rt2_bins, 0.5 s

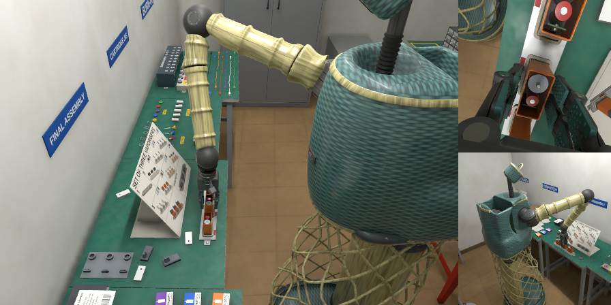R 499 -245 63, 0 0 -100, 99 -12 0, 43. Base. Camera 536 809 1104, -9 -79 -60, -99 11 0

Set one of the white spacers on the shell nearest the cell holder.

0 132 133 156 128 128 130 158 128 128 128
